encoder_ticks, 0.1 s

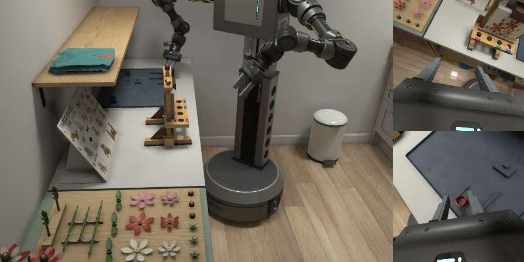R joints -42 80 -71 112 65 -7 -124, 128 -506 868, 67 6 -74, 9 -100 0, 42. L joints 58 51 -55 120 -69 -23 -80, 537 220 1074, 46 -43 -78, -67 -74 1, 82. Torso joints 869. Base. Camera 1839 905 1734, -71 -49 -51, -57 82 1
1568,2954,1246,3319,2786,1967,638,42,2705,2631,1427,3418,1268,1782,1140,82,869,0,0,2048

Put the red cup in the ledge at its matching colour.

1570,2952,1247,3318,2783,1966,639,42,2705,2630,1427,3417,1268,1783,1140,82,869,0,0,2048
